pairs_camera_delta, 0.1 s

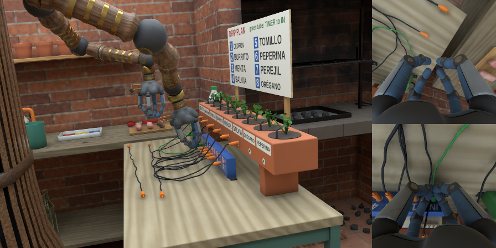R 32 92 1506, 32 92 24, 51 -38 77, 2, tips 0 -12 177, 9 -2 176, 2 9 176, -10 -4 177. L -172 -48 1742, 8 98 20, -99 5 15, 26, tips 0 22 179, 23 0 179, 0 -23 179, -23 0 179. Base. Camera 434, -9 -98 -20

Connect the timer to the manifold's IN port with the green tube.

R: position x=+2 y=-1 z=-2 rotation rx=+0.0 ry=+0.2 rz=-0.4 grip=+2 thumb thumb_x=+0 thumb_y=-6 thumb_z=+0 index index_x=+6 index_y=+2 index_z=+0 middle middle_x=-2 middle_y=+6 middle_z=-1 ring ring_x=-5 ring_y=+3 ring_z=-1 | L: position x=-2 y=+8 z=-19 rotation rx=-1.0 ry=-10.9 rz=-2.2 grip=+1 thumb thumb_x=+0 thumb_y=+0 thumb_z=+0 index index_x=+0 index_y=+0 index_z=+0 middle middle_x=+0 middle_y=+0 middle_z=+0 ring ring_x=-1 ring_y=-1 ring_z=+0 | base forward=+0 left=+0 turn_left=+0.0
